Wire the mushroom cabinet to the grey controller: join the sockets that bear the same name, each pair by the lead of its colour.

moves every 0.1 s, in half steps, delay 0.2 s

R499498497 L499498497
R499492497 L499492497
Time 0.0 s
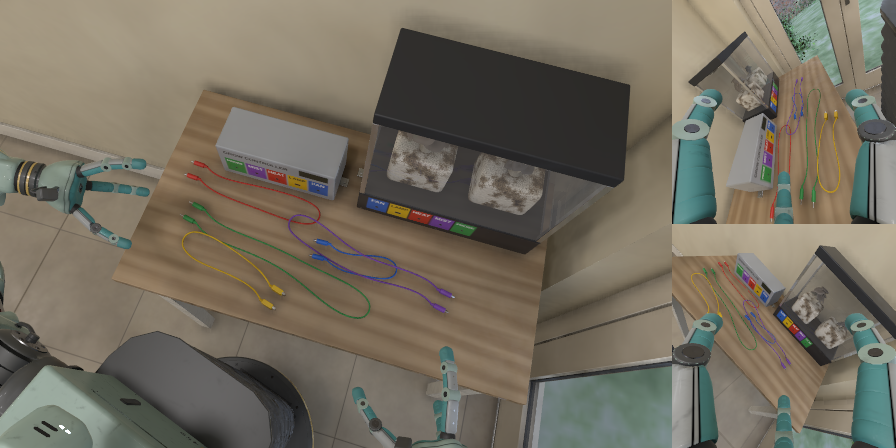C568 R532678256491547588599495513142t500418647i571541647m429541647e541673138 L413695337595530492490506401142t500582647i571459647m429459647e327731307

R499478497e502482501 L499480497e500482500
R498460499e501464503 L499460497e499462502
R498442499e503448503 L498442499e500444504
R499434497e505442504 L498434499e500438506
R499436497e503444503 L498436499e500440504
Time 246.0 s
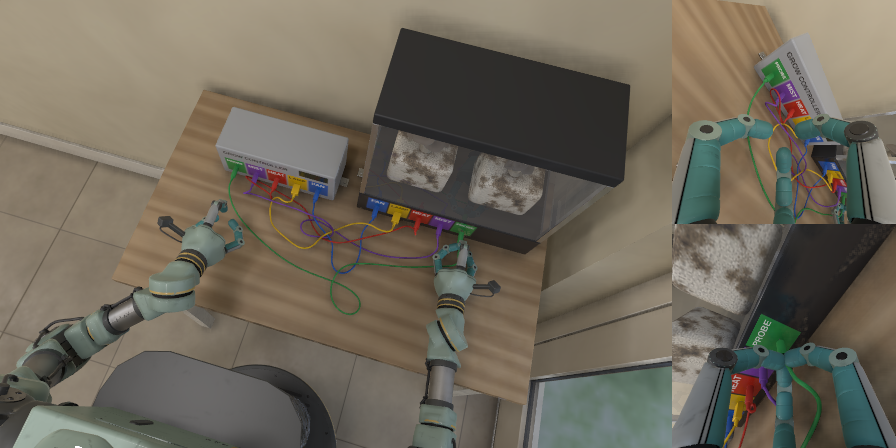C568 R581765342526519595495598482001t500493631i508504634m493505634e546738220 L444742350525547585513412545028t500522633i519489632m480489633e370741274

R500496511
R501496520
R505494527
R505492532
R505490527
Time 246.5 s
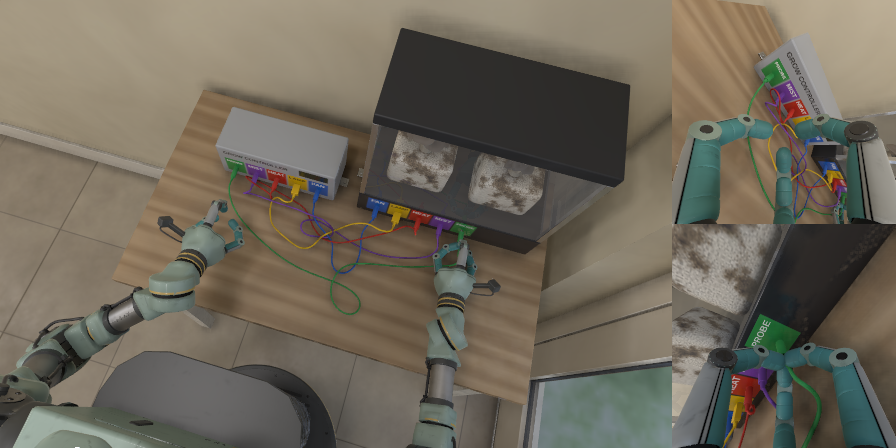C568 R581765344526519595495598482001t500493630i508504634m493506634e546737222 L444742350525547585513412545028t500522633i519489632m480489633e370741274

R503486525
R504486523
R504486523503500499500
hold
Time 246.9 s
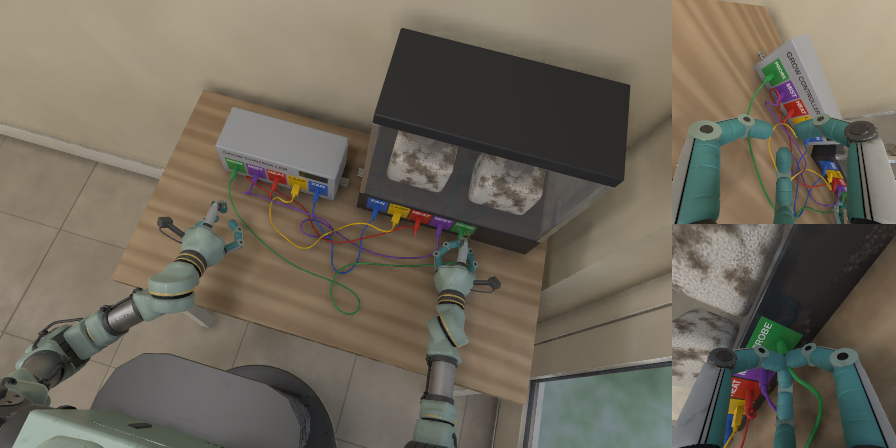C568 R581764344526520594495598481001t500494629i508505633m492506634e547737223 L444742350525547585513412545028t500522633i519489632m480489633e370741275

hold
hold
hold
hold
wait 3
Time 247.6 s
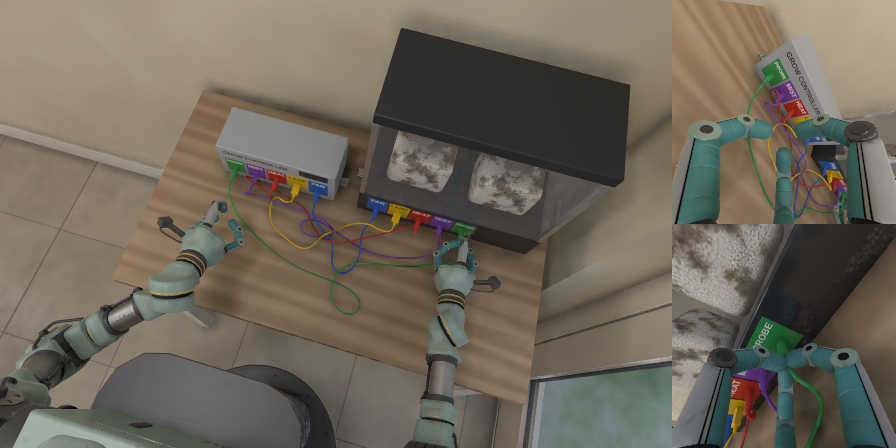C568 R581764344526520594495598481002t500494628i508506633m492507633e547737223 L444742350525547585513412545028t500522633i519489632m480489633e370741275

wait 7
R501492513
R500494506
R498498499
R496500492
hold
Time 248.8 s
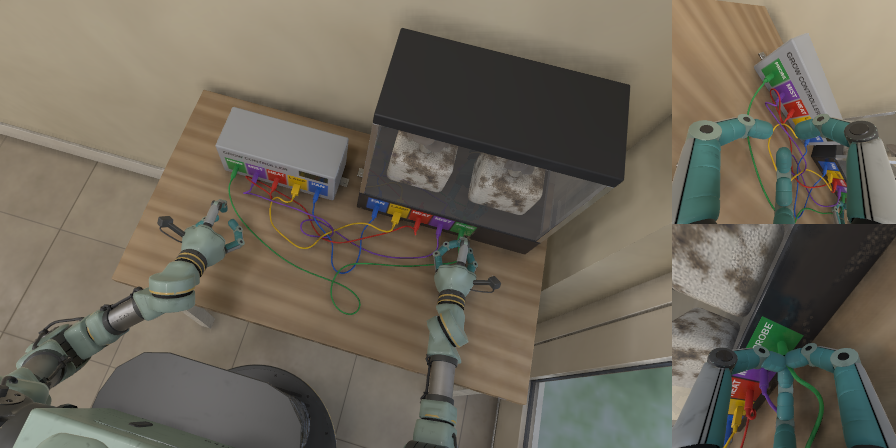C568 R581764344526519595495598482001t500494629i508505633m493507634e547737223 L444742350525547585513412545028t500522633i519489632m480489633e370741275

hold
hold
R497498497
Rt500506495i487493487m513491486
R497498497t500493501i501501495m499499495
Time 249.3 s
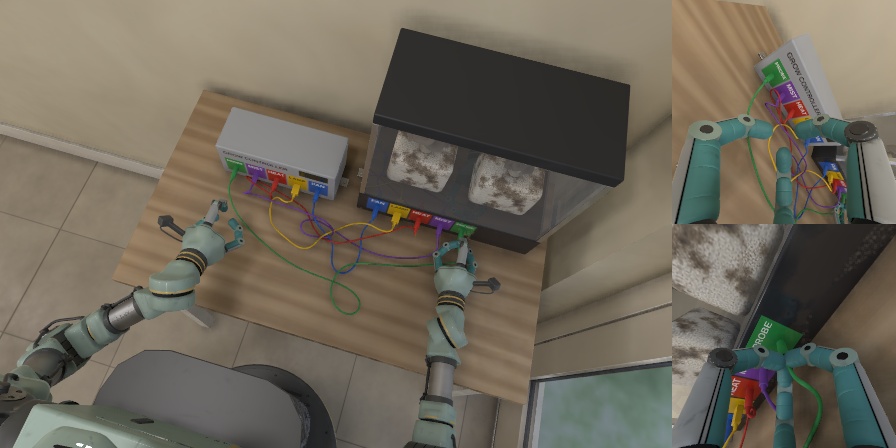C568 R581765344526518595495598482001t500493630i508504634m493505634e546738222 L444742350525547585513412545028t500522633i519489632m480489633e370741274

Rt500485504i511507499m489505499
Rt500484504i513509500m487507500
Rt500490501i512508501m488507501
Rt500497499i505503500m495503500
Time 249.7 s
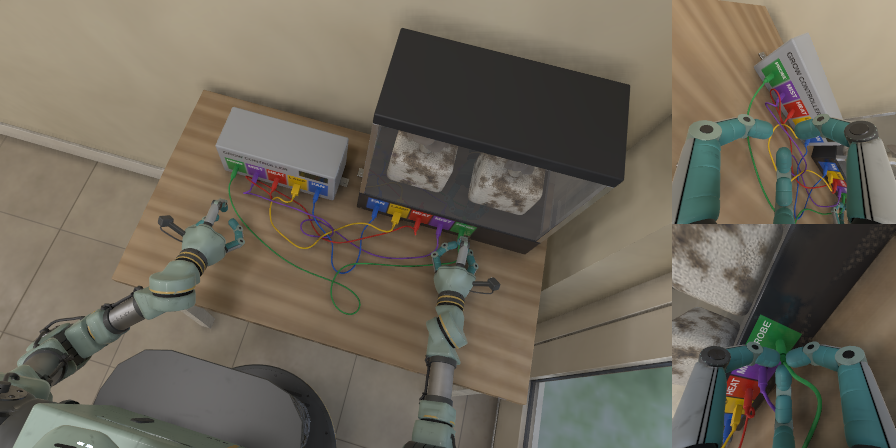C568 R581765343526519595495598482025t500478634i518510632m483510632e546738222 L444742350525547585513412545028t500522633i519489632m480489633e370741274

Ri501500500
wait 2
R497496497
R495490485
R492482471
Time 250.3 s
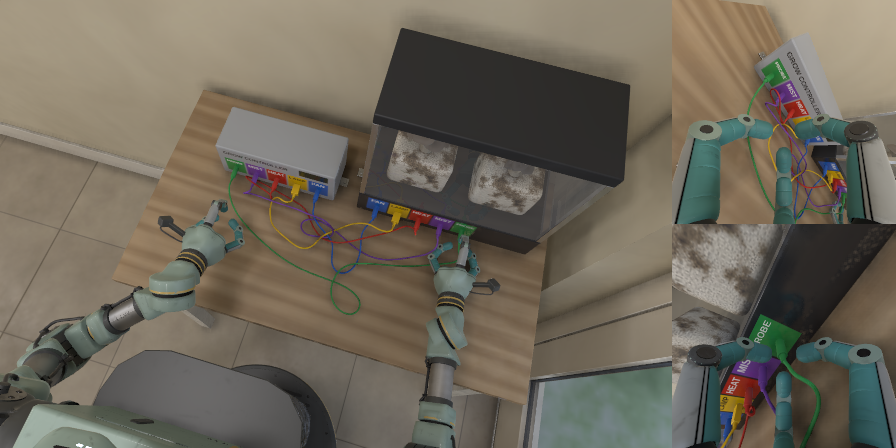C568 R581765343526519595495598482030t500477633i521511632m480511632e546738221 L444742350525547585513412545028t500522632i519489632m480489633e370741274

R486468452497500501500
R481454437495500502500
R478438421490500503500e529482412
R474426411486500503500e538470405
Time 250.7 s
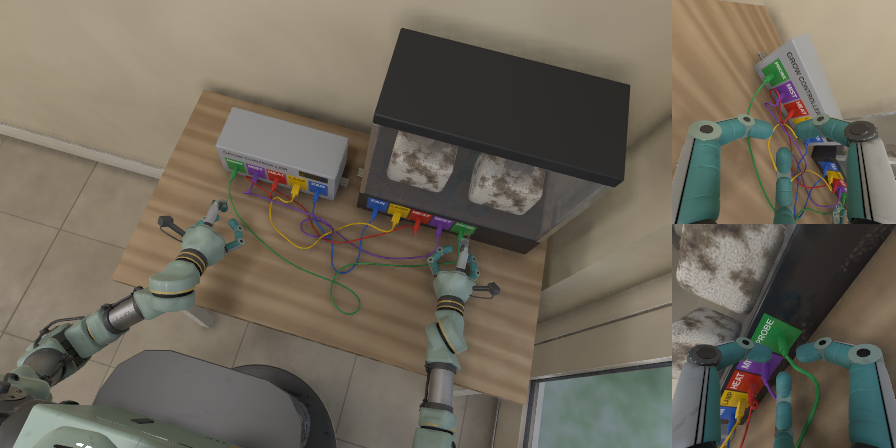C568 R580762338526519595495598481030t500477633i520511632m480511632e548737214 L444742350525547585513412545028t500522633i519489632m480489633e370741274

R474422411484500503500
R473428419485500505500
R477442436488500504500
R483458453
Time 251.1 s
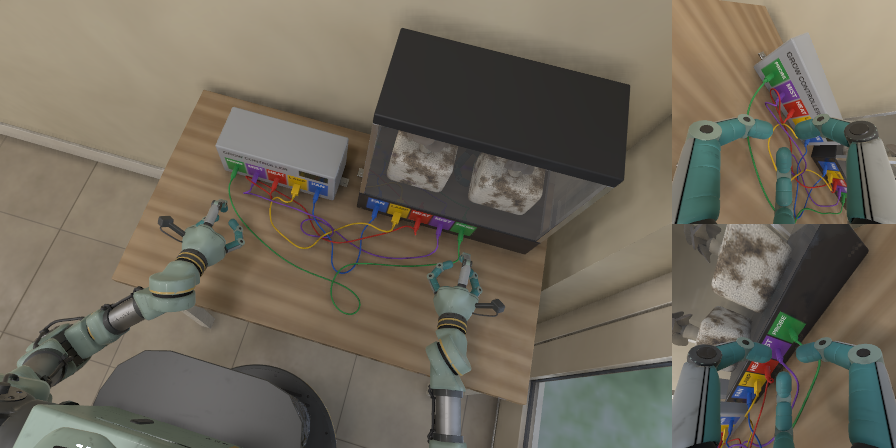C568 R576751324526527593493596474030t500477633i520511632m480511632e554732198 L444742350525547585513412545028t500522633i519489632m480489633e370741274

R491474473496500500500
hold
hold
hold
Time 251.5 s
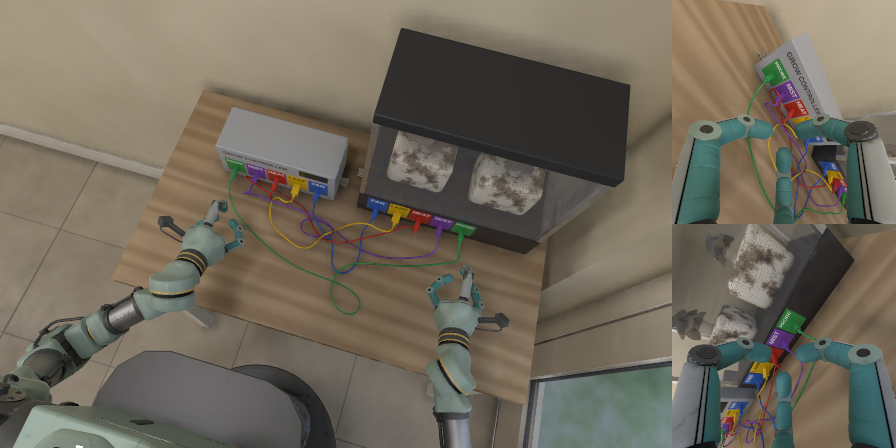C568 R574745317526532591491595469030t500477633i520511632m480511632e557728193 L444742350525547585513412545028t500522633i519489632m480489633e370741274

hold
hold
hold
hold
